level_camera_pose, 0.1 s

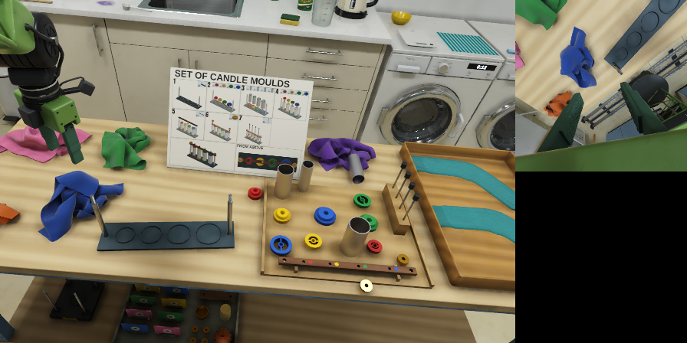R -369 507 567, 0 100 0, 86 0 -51, 64. Base. Camera 760, 5 68 73, 100 -8 0
R408627392500600500586500449064 B500500500

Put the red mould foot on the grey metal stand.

R412627399500600500577500436064
